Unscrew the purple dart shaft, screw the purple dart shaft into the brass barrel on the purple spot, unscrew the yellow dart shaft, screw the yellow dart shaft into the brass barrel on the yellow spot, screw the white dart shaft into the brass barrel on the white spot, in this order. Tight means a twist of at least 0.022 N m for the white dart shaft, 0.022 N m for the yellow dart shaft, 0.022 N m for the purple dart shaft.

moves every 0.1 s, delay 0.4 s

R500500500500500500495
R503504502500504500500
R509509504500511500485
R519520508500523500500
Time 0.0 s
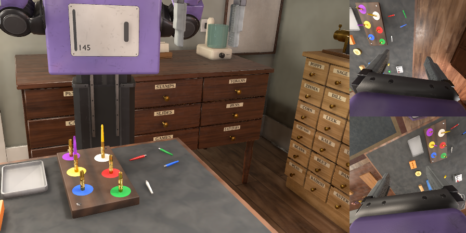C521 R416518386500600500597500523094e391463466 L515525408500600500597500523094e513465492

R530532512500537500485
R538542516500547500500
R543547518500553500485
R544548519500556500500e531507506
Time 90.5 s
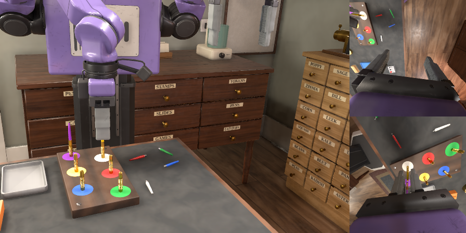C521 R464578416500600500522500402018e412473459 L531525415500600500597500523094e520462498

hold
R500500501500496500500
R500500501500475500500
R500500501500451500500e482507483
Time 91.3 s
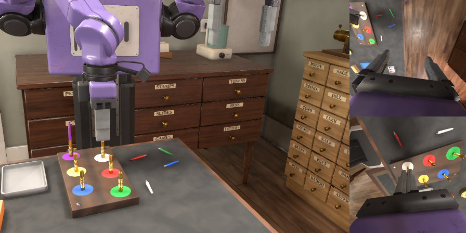C521 R464579416500600500538500407004e411474459 L531525415500600500597500523094e520462498

R500500501501428499500
R500500501501428499500e477523478
R500501501501429500500
R500501501500429500500e481526480
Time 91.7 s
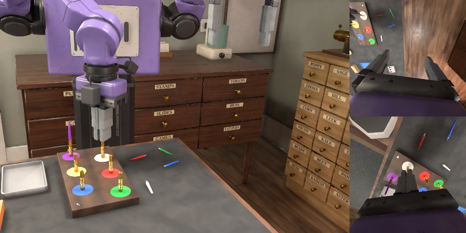C521 R464579416499600499598500480004e401479449 L531525415500600500597500523094e520462498

R500501501500429500500
R500501501500428500500e483527483
R500501501501428500500
R500501501501428500500
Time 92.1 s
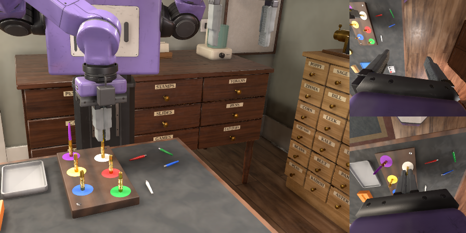C521 R464579416500600500583500555004e394485444 L531525415500600500597500523094e520462498

R501501501501429500500e489526489
R501501501500429500500
R500501501500429500500e490528490
R500501501501428499500
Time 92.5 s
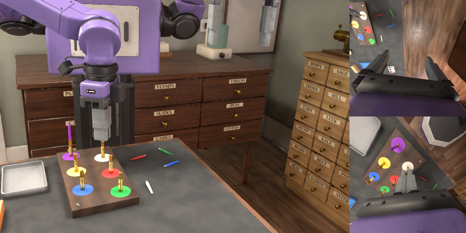C521 R464578416500600500497500600004e387496437 L531525415500600500597500523094e520462498

R500501501501428499500e491526493
R500501501501428500500
R500501501500429500500e495526495
R500501501500429500500
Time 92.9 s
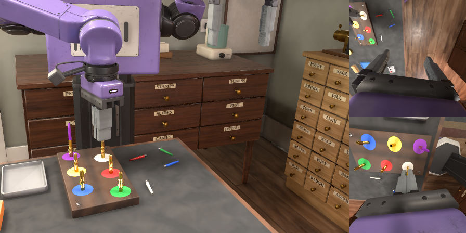C521 R464578416500600500420500561004e384505434 L531525415500600500597500523094e520462498

R500501501500429499500e496526496
R500501501500432500500
R500501501501453500500
R500501501501477500500
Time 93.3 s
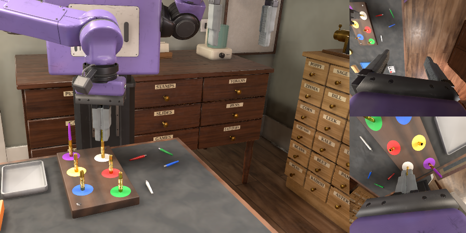C521 R464578416500600500403500476004e382513432 L531525415500600500597500523094e520462498

hold
hold
hold
R500501501500500500512
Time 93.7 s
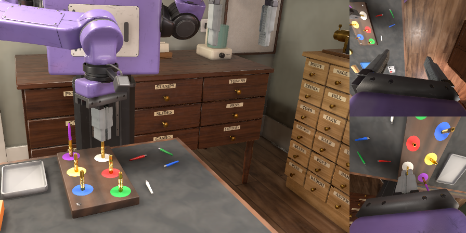C521 R464578416500600500436500423004e382519432 L531525415500600500597500523094e520462498

hold
hold
hold
R500500500500514500500e500499500
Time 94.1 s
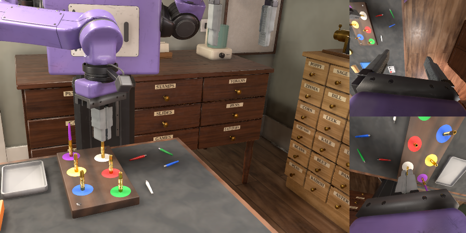C521 R464579416500600500437500422017e381519432 L531525415500600500597500523094e520462498

R500499500500537500500
R500499500500558500500e502482502
R500499500500569500500
R500500500500571500500e504480503
R500499500500572500500
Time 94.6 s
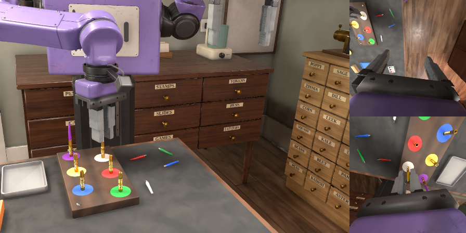C521 R464579417500600500434500425016e381519432 L531525415500600500597500523094e520462498

R500500500500571500500
R500499500500571500500e506476506
R500500500501571500500
R500499500501571500500e507477508
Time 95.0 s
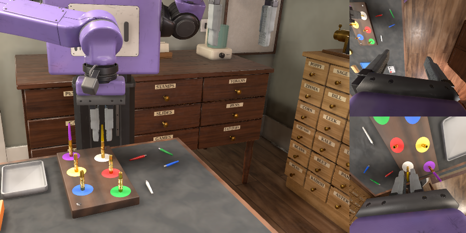C521 R464579417500600500400500504016e383510433 L531525415500600500597500523094e520462498

R500499500500572500500e509477509
R500499500500571500500
R500500501500571500500e511476511
R500500500500571500500
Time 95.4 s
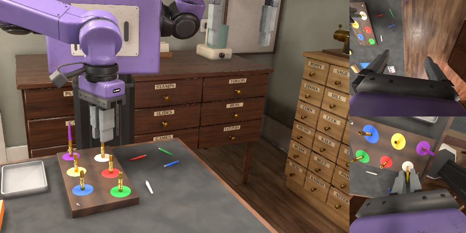C521 R464579417500600500441500581016e385501435 L531525415500600500597500523094e520462498

R500500500500571500500e514477513
R500499500500571500500
R500499500501571500500
R499499500501572500500e518478518
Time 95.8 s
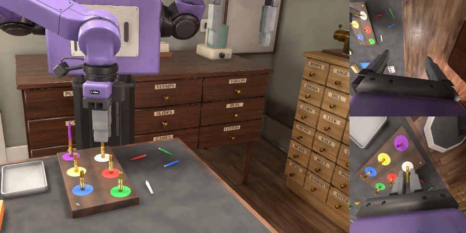C521 R464579417500600500526500596016e390492439 L531525415500600500597500523094e520462498

R500500500500571500500
R500500500500571500500e520482520
R500500500500571500500
R500499500500571500500e522485521
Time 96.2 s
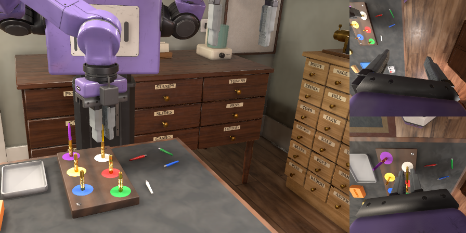C521 R464579417500600500592500539016e396483445 L531525415500600500597500523094e520462498

R500499500500571500500
R500500500500571500500
R500500500500558500484e519492519
R500500500500534500500
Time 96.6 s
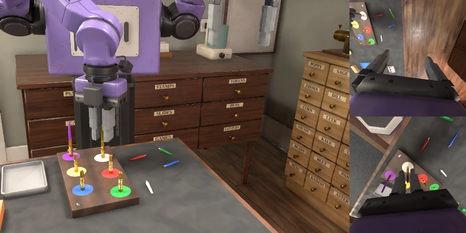C521 R464579417500600500593500463016e402478450 L531525415500600500597500523094e520463498

hold
hold
R499500500500486500500
R499500501500462500500
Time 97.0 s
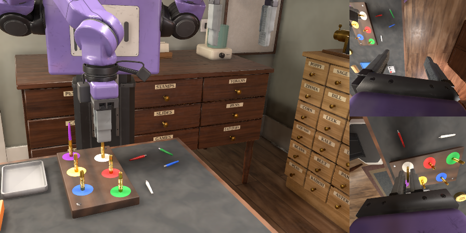C521 R464579416500600500532500405014e411474458 L531525415500600500597500523094e520462498

R499500501500441500500e479508481
R499500500500431500500
R499500500500429500500e474515475
R500500500500429500500
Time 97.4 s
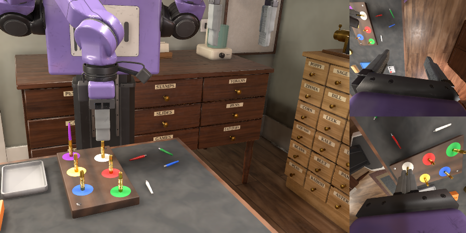C521 R464579416500600500530500405004e410474458 L531525415500600500597500523094e520462498

R500500500500429500500
R500500500501429500500e478521478
R500500500501429500500
R500500500500429500500e479525480
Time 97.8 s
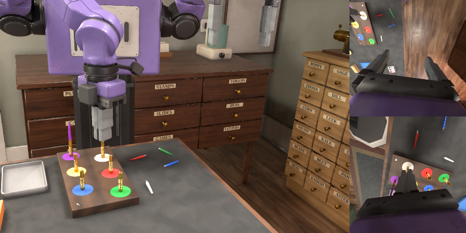C521 R464579417500600500591500460004e401479450 L531525415500600500597500523094e520462498

R501500500500429499500
R501500500500429499500
R501500500501429500500e486526485
R501500500500429500500
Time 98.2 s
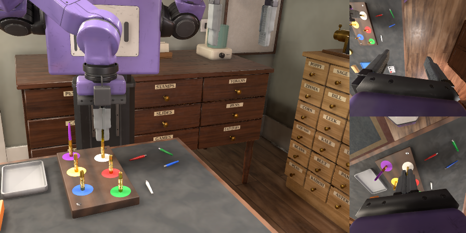C521 R464579417500600500589500546004e394486443 L531525415500600500597500523094e520462498

R501500501500429500500e488527487
R501500501500429499500
R501500501500429499500e491527490
R501500501501429500500
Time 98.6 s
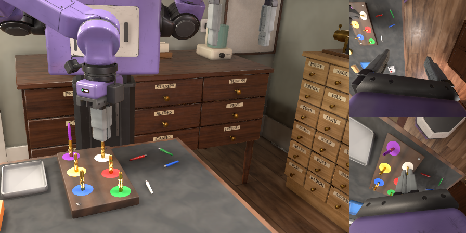C521 R464578416500600500519500598004e388495437 L531525415500600500597500523094e520462498

R501500502501429500500e493526493
R501501502500428500500
R501501502500428499500e493524495
R501501502501429499500e494523496
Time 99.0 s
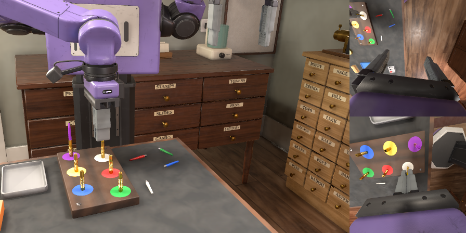C521 R464578416500600500445500583004e385502435 L531525415500600500597500523094e520462498

R500501502501429500500e497525496
R500501502501429500500
R500501502500442500500e498519498
R500501502500466500500
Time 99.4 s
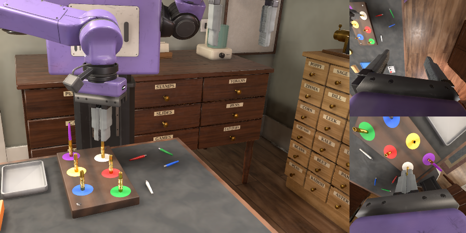C521 R464578416500600499400500508004e383510433 L531525415500600500597500523094e520462498

R499501502500487500500
hold
hold
R499501502501500500512
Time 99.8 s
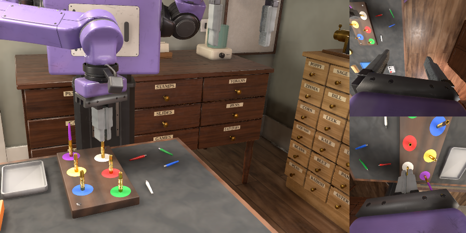C521 R464578416500600500433500426004e381519431 L531525415500600500597500523094e520462498

hold
R500500501
hold
R501500500500505501500
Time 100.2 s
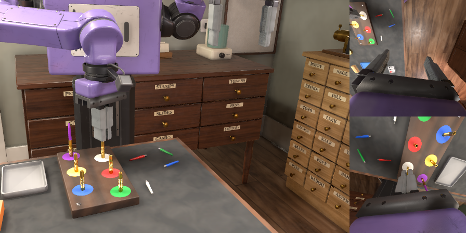C521 R464578416501600499437500422005e381520431 L531525415500600500597500523094e520462498

R500499500500525501500
R500498500500549500500e501486501
R500498500500565500500
R500499501500570500500
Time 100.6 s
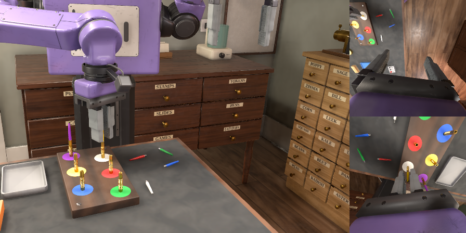C521 R464579417501600500437500422016e381520431 L531525415500600500597500523094e520462498

R500500500500571500500e504477504
R500500500500572500500
R500500500500572500500e505480505
R500499500500571500500
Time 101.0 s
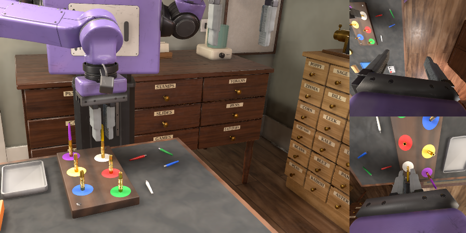C521 R464578416500600500408500461016e382515432 L531525415500600500597500523094e520462498

R500499501500571500500
R500499501500571500500e508475509
R500499500500571500500
R500500500501571500500e510478510
